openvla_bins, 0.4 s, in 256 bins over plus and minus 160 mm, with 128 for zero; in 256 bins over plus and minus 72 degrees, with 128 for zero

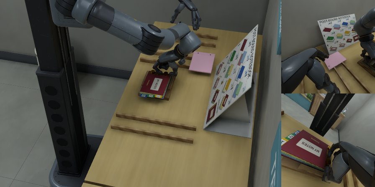R 116 -88 1944, 3 74 67, -89 -28 35, 16, tips 17 24 107, 26 69 108, 6 44 75, -13 40 67. L 207 -332 2042, -23 93 29, -90 -32 29, 96, tips 17 12 122, 29 -105 124, 6 -107 125, -18 -107 121. Base. Camera 1288, -2 -74 -67

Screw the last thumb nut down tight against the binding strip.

127 128 127 126 93 97 44 128 128 128 128 128 128 128 128 128 128 128 128 128 128 128 128 128 128 255 128 128 128 128 128 128 128 128 128 128 128 128 128 128 128
